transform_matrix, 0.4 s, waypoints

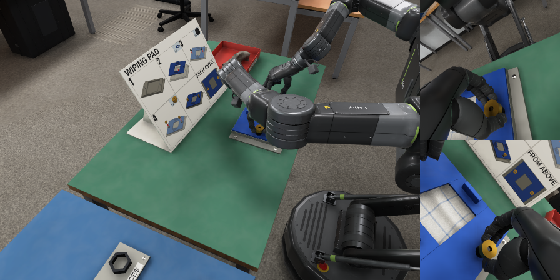R 455 -100 49, 0 0 -100, 95 32 0, 22, tips 7 28 124, 24 63 125, 7 66 125, -10 43 56, -22 42 51. L 457 101 48, 0 0 -100, 95 32 0, 21, tips 23 -28 124, 23 -65 125, 6 -63 125, -10 -43 56, -22 -42 51. Base. Camera 316 836 720, 28 -65 -71, -91 -41 0
right matrix: -0.316 0.949 -0.001 0.455 0.949 0.316 0.003 -0.100 0.003 0.000 -1.000 0.049; gripper: 0.022; thumb: 0.007 0.028 0.124; index: 0.024 0.063 0.125; middle: 0.007 0.066 0.125; ring: -0.010 0.043 0.056; little: -0.022 0.042 0.051
left matrix: -0.317 0.948 -0.001 0.457 0.948 0.317 -0.003 0.101 -0.002 -0.002 -1.000 0.048; gripper: 0.021; thumb: 0.023 -0.028 0.124; index: 0.023 -0.065 0.125; middle: 0.006 -0.063 0.125; ring: -0.010 -0.043 0.056; little: -0.022 -0.042 0.051
base: 0.000 0.000 0.000

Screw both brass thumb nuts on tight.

right matrix: -0.571 0.821 -0.001 0.457 0.821 0.571 -0.004 -0.101 -0.003 -0.003 -1.000 0.049; gripper: 0.031; thumb: 0.010 0.022 0.124; index: 0.025 0.070 0.125; middle: 0.006 0.071 0.125; ring: -0.010 0.042 0.057; little: -0.021 0.041 0.053
left matrix: -0.567 0.823 0.000 0.457 0.823 0.567 -0.003 0.102 -0.003 -0.002 -1.000 0.049; gripper: 0.029; thumb: 0.020 -0.024 0.124; index: 0.023 -0.069 0.125; middle: 0.005 -0.068 0.125; ring: -0.010 -0.042 0.058; little: -0.022 -0.042 0.053
base: 0.000 0.000 0.001
